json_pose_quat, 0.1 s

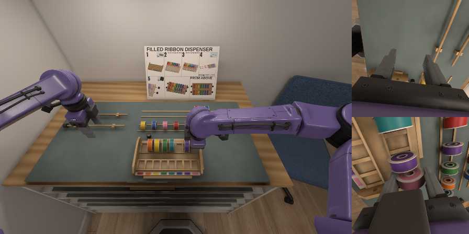R 448 -76 71, 26 0 -97, 97 0 26, 55. L 467 323 145, 0 -1 -100, 100 0 0, 57. Base. Camera 129 0 593, 66 0 -75, 0 -100 0
{"right": {"position": [0.448, -0.076, 0.071], "rotation": [0.092, 0.701, 0.701, 0.092], "gripper": 0.055}, "left": {"position": [0.467, 0.323, 0.145], "rotation": [0.002, 0.706, 0.708, -0.001], "gripper": 0.057}, "base": [0.000, 0.000, 0.000]}

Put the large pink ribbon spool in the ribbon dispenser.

{"right": {"position": [0.444, -0.076, 0.055], "rotation": [0.091, 0.701, 0.701, 0.093], "gripper": 0.045}}
